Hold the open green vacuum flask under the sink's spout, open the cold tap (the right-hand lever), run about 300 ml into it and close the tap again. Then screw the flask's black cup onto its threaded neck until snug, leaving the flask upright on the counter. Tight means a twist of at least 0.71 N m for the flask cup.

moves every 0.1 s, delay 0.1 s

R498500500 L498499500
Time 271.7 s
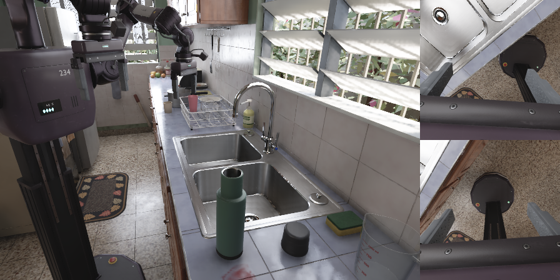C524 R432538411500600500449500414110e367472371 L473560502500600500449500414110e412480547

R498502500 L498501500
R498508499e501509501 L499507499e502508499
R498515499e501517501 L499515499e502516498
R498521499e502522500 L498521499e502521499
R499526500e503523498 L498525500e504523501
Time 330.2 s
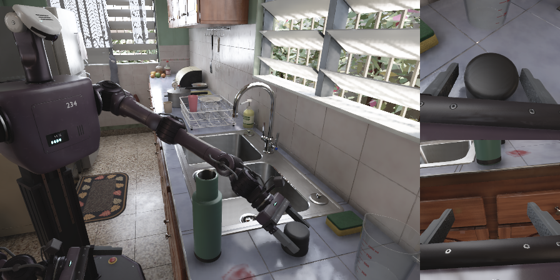C524 R440643367594525525525500403110e324573329 L563635384570553452443500418092e460586472

L497499502500500500460
L498499502500500500460
hold
L498498502500500500460
L498498502500500500490
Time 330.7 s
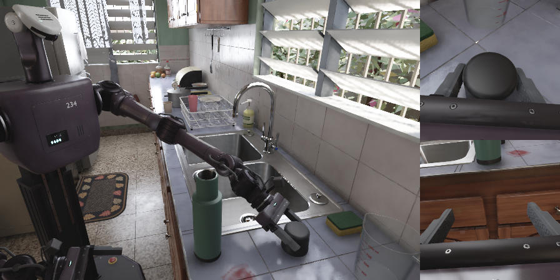C524 R440643367594525525525500403110e324573329 L562635384570553452443501418072e460586472

L499498502499500500490
L499498502499500500490
L498498503500500500500
hold
hold
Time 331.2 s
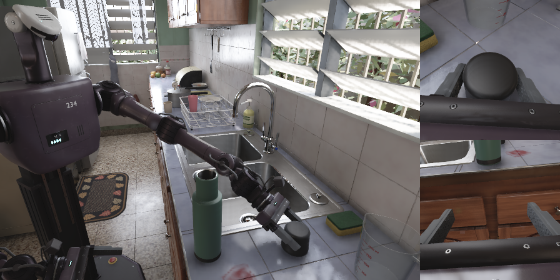C524 R440643367594525525525500403110e324573329 L563635384570553452443500418072e460586472

L498499502
hold
hold
hold
R499496501e502497500 L498495502e499494494
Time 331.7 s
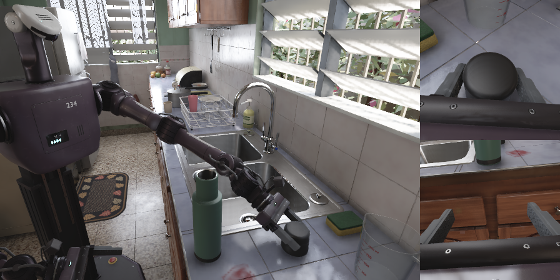C524 R440643367594525525525500403110e324573329 L563635384570553452443500418072e460586472

R499490501e502491500 L498490502e499488494
R499484501e503486500 L498483502e499483494
R500480502e502482500 L498478503e499480495
R500476502e501479500 L498474503e499477496
R499473502e500476500 L498473503e500475497
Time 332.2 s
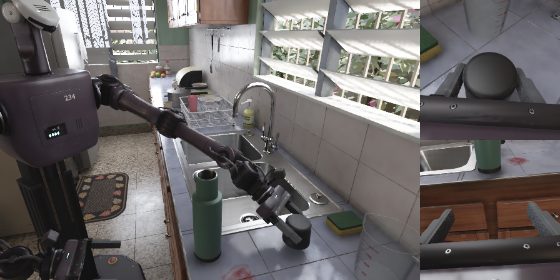C524 R440635367594525525525500403110e324567329 L563627384570553452443500418072e461580473

R499474501e501477500 L498475502e500476496
R500479501e502481500 L498479502e499478494
R500481501e503482500 L498480502e498478494
R499479502e503479500 L498477502e499477495
R499477502e503479499 L498476502e499477495
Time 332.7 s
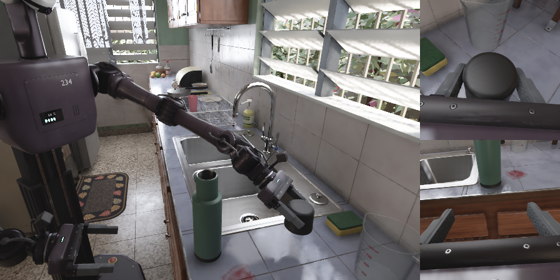C524 R440622367593526525525500403110e323554329 L562614384570553452443500418072e461568473

R499480502e503481500 L498479503e498478494
R499480501e503481500 L499479503e498477493
R500478501e502480500 L498478502e498477494
R500478501e503479499 L498478502e498477494
R499479502e503479499 L498478503e499477494
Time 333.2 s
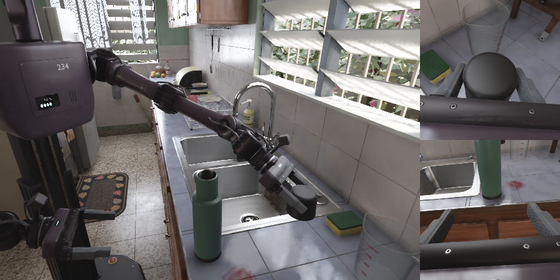C524 R440610367593525525525500403110e323542329 L562602384570553452443500418072e461556473

R500478501e502480500 L498477502e499477494
R499480502e503481500 L498479502e498478494
R499484502e506483499 L498484502e497479492
R500490501e507488499 L498490503e497483491
hold
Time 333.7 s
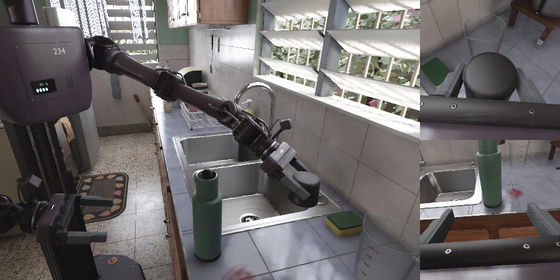C524 R440600367593526525525500403110e324531329 L563592384570553452443500418072e461545473

hold
hold
L498497502
hold
R501499502500500500490 L497496503
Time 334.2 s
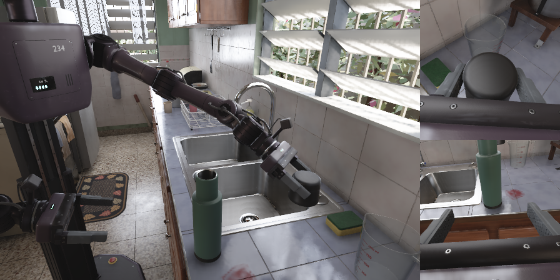C524 R440600367593525525525500403110e325530329 L563592384570553452443500418072e460543472

R506501503 L493492503
R514504505 L488487505500499500500
R527508509 L482478507500498500500
R537512512 L476470508500498500500
R543514513 L471464508499498500500
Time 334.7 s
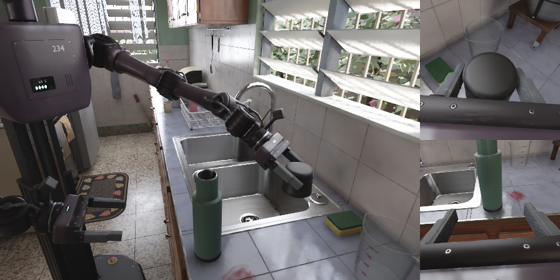C524 R449603369593525525526500403100e332533329 L556585385571553454445501416072e462546481

R546514513 L468461507499497500500
R546515513e548519512 L465464506500496500500
R547515513e547517515 L462470503500496501500e501501507
R547514512e544517519 L459480499500496501500
R546513512499501501500 L456488495500495500500
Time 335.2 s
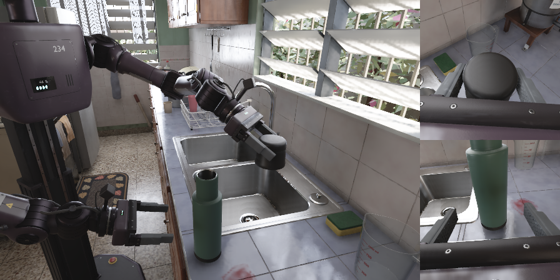C524 R476612376593525525526500403100e356544334 L538567388574553458451499413072e463548493

R544513512 L451496492500494500500
R542512512 L449499490500494500500
R536509510 L449500489500494500500
R528508508 L452501490500494500500
R518505505 L459503492500495500500
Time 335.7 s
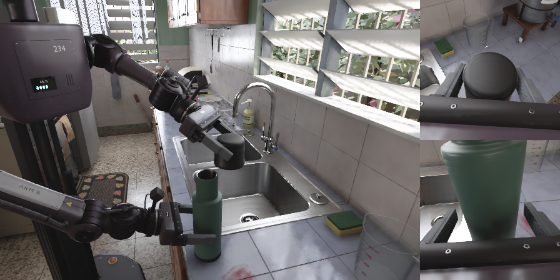C524 R500619383593526524525500403100e376553348 L511565383578553466460499408072e460554489

R508502503 L469503494501496500500
R502500501 L481503497
L491503499
L496501500
hold
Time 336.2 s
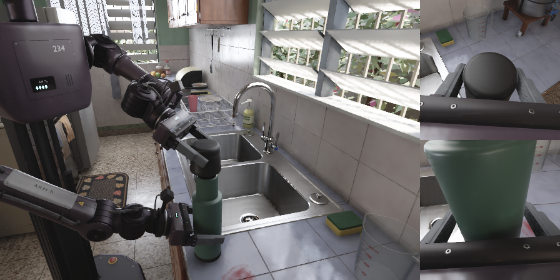C524 R504620384593526524525500403100e380555353 L500568380580553470465500406072e458556485

hold
hold
hold
hold
L500499500
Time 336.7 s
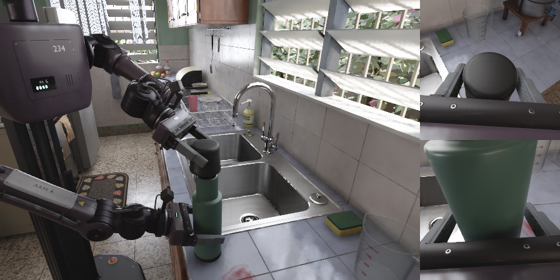C524 R504620384593526524525500403100e380555352 L500567380579553470465500406072e458556484

R498499500
hold
hold
R499499501500500500460 L499499501
R499499501500500500460
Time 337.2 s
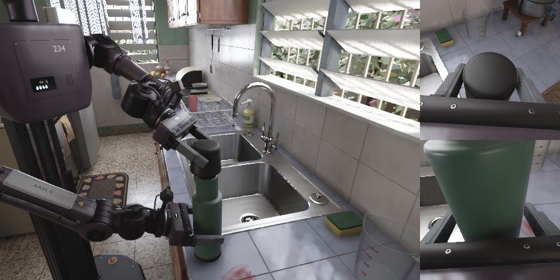C524 R503620383593526524525500403100e380555352 L500568380579553470465500406072e458556484

R499499501500500500460
hold
hold
R499498501500500500460
R499498501500500500460
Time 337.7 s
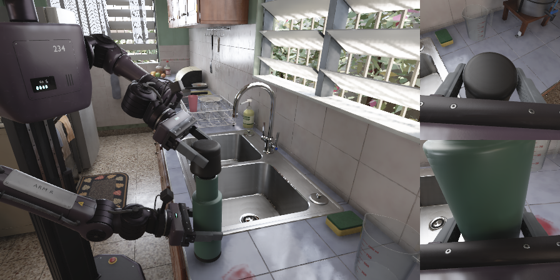C524 R503620383593526524525500403073e380555352 L500568380579553470465500406072e458556484

R499498501500500500490
R499498501500500500490
R499498501500500500490
hold
hold
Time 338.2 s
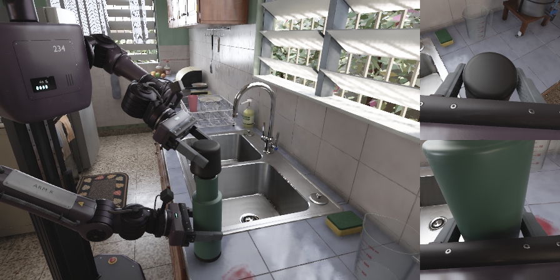C524 R503620383593526524525500403073e380555352 L500568380579553470465500406072e458556484

hold
hold
hold
hold
hold
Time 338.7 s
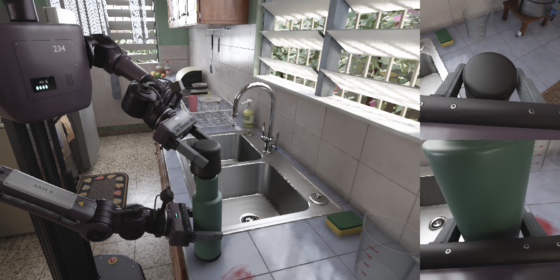C524 R503620383593526524525500403073e380555352 L500568380579553470465500406072e458556484

hold
L500503501
L501507501
L500508501
L499508501
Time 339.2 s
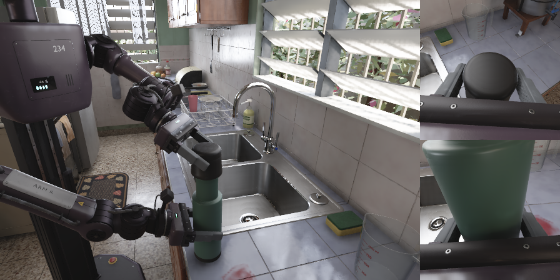C524 R503620383593527524525500403073e380555352 L500570380580553470465500406072e458556485

L499508501
L499505502
L499502502
hold
hold
